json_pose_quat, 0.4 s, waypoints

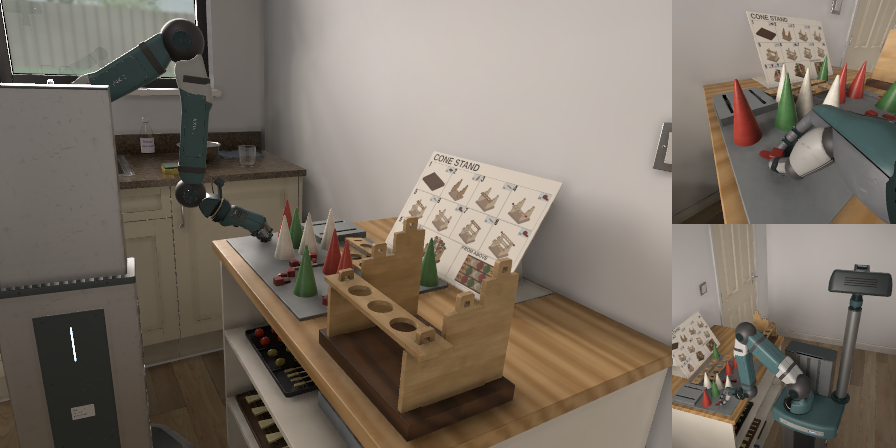R 43 -465 24, 43 -50 -75, -73 -69 4, 5, tips 16 33 124, 16 62 125, 7 44 70. Base. Camera -1191 -165 473, 88 -37 -31, -38 -93 4
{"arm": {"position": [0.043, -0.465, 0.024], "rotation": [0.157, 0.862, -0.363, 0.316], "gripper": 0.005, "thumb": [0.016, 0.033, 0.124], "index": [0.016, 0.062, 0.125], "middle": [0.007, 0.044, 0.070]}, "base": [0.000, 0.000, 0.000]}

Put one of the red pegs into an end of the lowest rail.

{"arm": {"position": [0.044, -0.468, 0.025], "rotation": [0.046, 0.971, -0.198, 0.125], "gripper": 0.000, "thumb": [0.015, 0.038, 0.123], "index": [0.016, 0.056, 0.124], "middle": [0.007, 0.044, 0.066]}}
